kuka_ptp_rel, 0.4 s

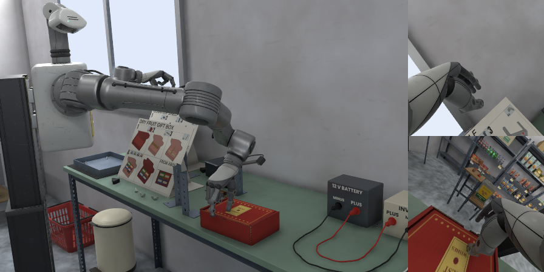R joints 70 59 -92 104 104 -100 -147, 478 -351 83, -11 -5 -99, -90 -42 12, 40, tips 12 13 134, 16 90 136, 7 47 81, -11 43 71. L joints -31 90 16 136 -1 -37 92, 538 431 393, 64 0 -77, -77 0 -64, 24, tips 15 -31 135, 25 -71 135, 7 -71 135, -11 -43 71. Torso joints 785. Base. Camera 19 -1554 613, 32 92 -22, 94 -33 -5

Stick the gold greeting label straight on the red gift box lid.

R: PTP_REL {A1 2.06, A2 -0.46, A3 -0.97, A4 -0.77, A5 1.54, A6 -0.12, A7 -0.36}
R: GRIP(40.6)
L: PTP_REL {A1 -0.25, A2 0.00, A3 0.46, A4 0.01, A5 0.35, A6 0.07, A7 -0.20}
SET_torso({t1 -1.4})
